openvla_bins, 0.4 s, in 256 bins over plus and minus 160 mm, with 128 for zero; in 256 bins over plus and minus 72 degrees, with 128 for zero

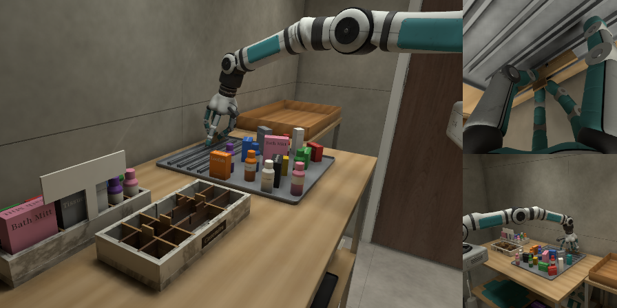R -55 -73 1155, -27 86 43, -82 -44 36, 16, tips 0 -16 146, 89 -29 145, 9 13 147, -9 13 147, -43 -14 147. Base. Camera 354, 5 -95 -32

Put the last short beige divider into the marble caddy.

128 128 128 128 128 128 7 128 132 128 147 122 115 126 124 127 130 124 127 72 110 114 128 128 128
